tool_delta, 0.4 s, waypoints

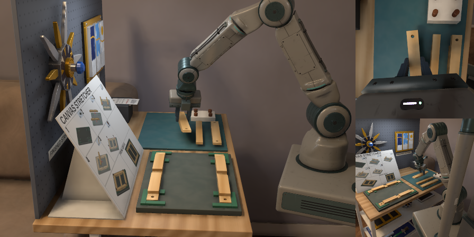R 27 519 1474, -6 91 41, 100 2 10, 29. Camera 1386, 1 33 94, 100 -2 0

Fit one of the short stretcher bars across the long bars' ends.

R467490445528492459490
